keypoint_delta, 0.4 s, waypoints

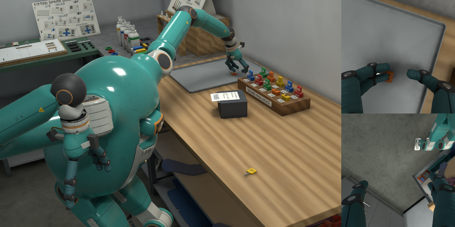R -237 564 800, 0 100 0, 36 0 93, 126, tips 0 -75 146, 12 74 147, -12 74 147. L 291 792 2015, 29 92 25, 63 2 -78, 33, tips 0 25 130, 12 -23 131, -12 -27 133. Base. Camera 818, -3 45 89, 100 8 0

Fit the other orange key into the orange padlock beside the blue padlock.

R500500500 L514489490430517521475487528t500500500i500501500m500502498
